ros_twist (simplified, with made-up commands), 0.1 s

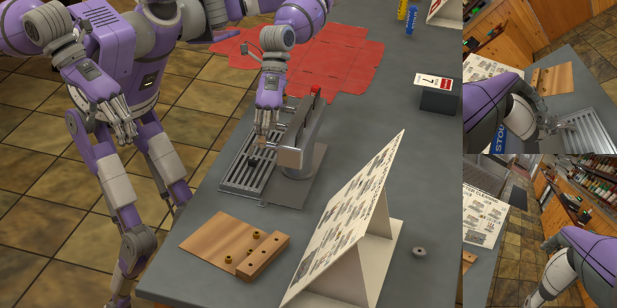R 522 -452 424, 12 7 -99, 98 12 12, 96, tips 15 -12 123, 21 106 124, 4 106 125, -13 107 122. L 441 50 185, -1 1 -100, -65 76 1, 23, tips 16 -26 124, 24 -62 125, 6 -65 125, -10 -43 55. Base. Camera 1568 -1140 1212, -60 57 -56, 67 74 4

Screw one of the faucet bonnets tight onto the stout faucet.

right_twist: {linear: {x: 0.000, y: 0.000, z: 0.000}, angular: {x: 0.00, y: 0.00, z: 0.00}}
right_gripper: {position: 0.096}
right_thumb: {thumb_x: 0.000, thumb_y: 0.000, thumb_z: 0.000}
right_index: {index_x: 0.000, index_y: 0.000, index_z: 0.000}
right_middle: {middle_x: 0.000, middle_y: 0.000, middle_z: 0.000}
right_ring: {ring_x: 0.000, ring_y: 0.000, ring_z: 0.000}
left_twist: {linear: {x: -0.004, y: 0.005, z: -0.001}, angular: {x: 0.02, y: 0.02, z: -1.53}}
left_gripper: {position: 0.008}
left_thumb: {thumb_x: 0.000, thumb_y: 0.000, thumb_z: 0.000}
left_index: {index_x: 0.000, index_y: 0.000, index_z: 0.000}
left_middle: {middle_x: 0.000, middle_y: 0.000, middle_z: 0.000}
left_ring: {ring_x: 0.000, ring_y: 0.000, ring_z: 0.000}
cmd_vel: {linear: {x: 0.000, y: 0.000}, angular: {z: 0.00}}
